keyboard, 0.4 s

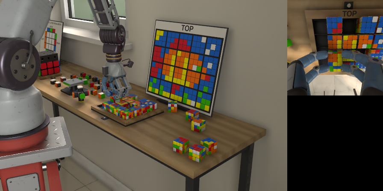R -120 450 1225, 0 100 0, 66 0 -75, 29, tips 18 -23 130, 18 22 130, -18 22 130, -18 -22 131. Base. Camera 1286, -1 34 94, 100 2 0

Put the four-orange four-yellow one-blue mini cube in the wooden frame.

> f15 thumb 0 -4 2 index 0 8 3 middle 0 9 4 ring 0 -9 4
